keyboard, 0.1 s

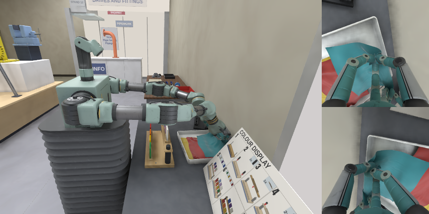R 376 514 776, 54 84 2, -81 51 28, 10, tips 0 -7 142, -19 -10 133, -8 7 142. L 363 515 931, 52 85 2, 81 -51 28, 3, tips 0 10 146, 6 -5 144, -9 -5 144. Base. Camera 617, 1 37 93, 100 -1 0

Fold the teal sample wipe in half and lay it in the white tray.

R> a4 f5 s1 x10 L> a1 f5 s2 x3
